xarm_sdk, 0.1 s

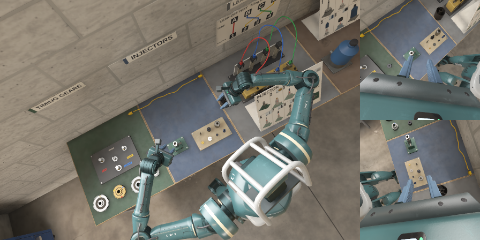R 424 -172 355, 19 45 -87, 94 -35 2, 36. L 429 181 361, 22 -49 -84, -92 -39 -1, 36. Base. Camera 129 146 1535, 30 -9 -95, -65 -75 -14
right.set_servo_cartesian([424.1, -172.1, 354.6, 178.7, -29.3, 70.3])
right.set_gripper_position(275)
left.set_servo_cartesian([428.5, 180.7, 360.7, -179.4, -32.7, -67.4])
left.set_gripper_position(275)
base.move(0.0, 0.0, 0.0)

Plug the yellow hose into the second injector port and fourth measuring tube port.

right.set_servo_cartesian([424.4, -171.9, 354.5, 178.7, -29.3, 70.3])
left.set_servo_cartesian([428.8, 180.9, 360.4, -179.5, -32.7, -67.4])
base.move(21.2, 33.8, 1.4)
